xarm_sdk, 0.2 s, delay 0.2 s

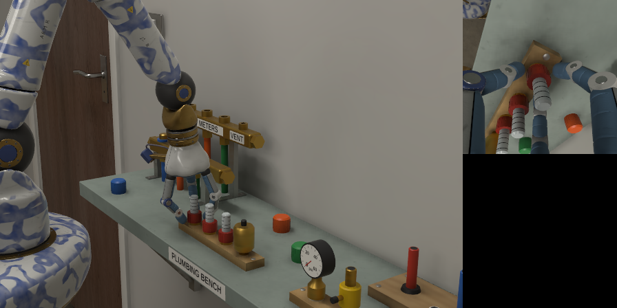R 385 -160 40, 13 -6 -99, 90 -41 15, 37, tips 0 -28 146, 22 13 147, -22 13 147. Base. Camera -685 -931 541, 81 52 -28, 54 -84 0
arm.set_servo_cartesian([384.5, -160.0, 40.0, 171.6, 0.0, 65.7])
arm.set_gripper_position(221)
arm.move_thumb(0.0, -28.2, 146.4)
arm.move_index(22.1, 13.0, 146.9)
arm.move_middle(-22.2, 13.0, 146.9)
base.move(0.0, 0.0, 0.0)

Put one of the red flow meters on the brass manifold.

arm.set_servo_cartesian([385.2, -160.2, 36.0, 171.5, 0.0, 65.7])
arm.set_gripper_position(64)
arm.move_thumb(0.0, -20.6, 146.4)
arm.move_index(14.2, 8.3, 146.4)
arm.move_middle(-14.2, 8.3, 146.4)
base.move(-0.1, 0.2, 0.0)
